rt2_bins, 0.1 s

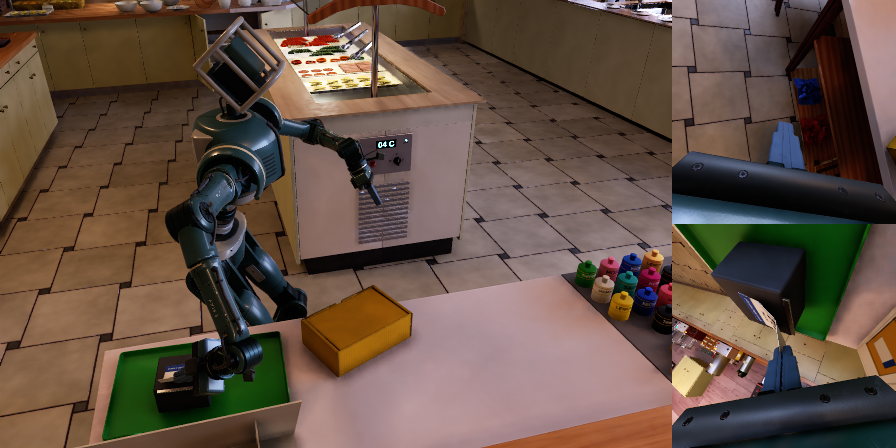R -7 -664 892, -78 27 -57, 14 -80 -58, 0. L 459 150 899, 49 -22 -84, -12 -98 18, 0. Base. Camera 375 -1546 1790, -3 87 -50, 100 3 -2

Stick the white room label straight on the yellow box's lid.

0 128 127 137 128 128 128 255 128 128 128 128 128 128 255 128 128 128
